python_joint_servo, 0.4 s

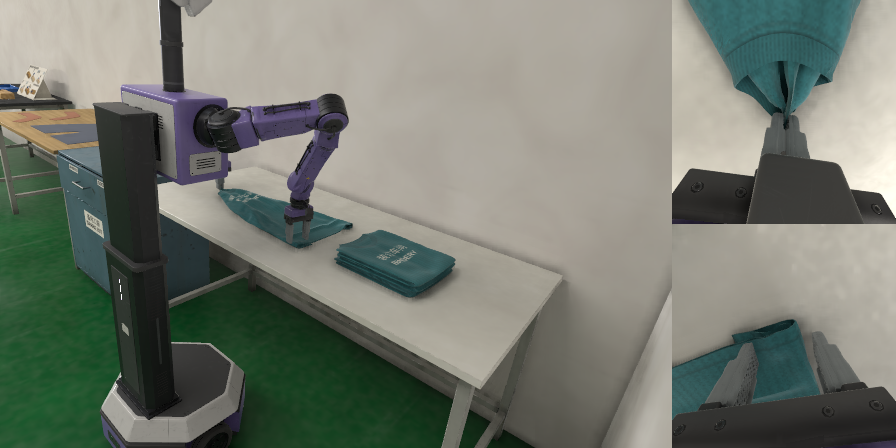R joints 115 43 21 122 -91 -44 6, 363 -254 37, 0 0 -100, -98 19 0, 59. L joints 41 63 120 89 -84 -89 -53, 487 396 32, 0 0 -100, -98 20 0, 4. Torso joints 830. Base. Camera -669 -1258 696, 72 58 -38, 65 -75 9
right.servo_j([2.013, 0.755, 0.366, 2.136, -1.592, -0.767, 0.109])
right.gripper.move(0.059)
left.servo_j([0.717, 1.105, 2.087, 1.550, -1.469, -1.546, -0.922])
left.gripper.move(0.004)
torso.move(0.830)
base.move(0.000, 0.000, 0.000)

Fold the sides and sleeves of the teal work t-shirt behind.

right.servo_j([1.970, 0.740, 0.372, 2.106, -1.622, -0.744, 0.121])
left.servo_j([0.717, 1.105, 2.087, 1.550, -1.469, -1.546, -0.923])
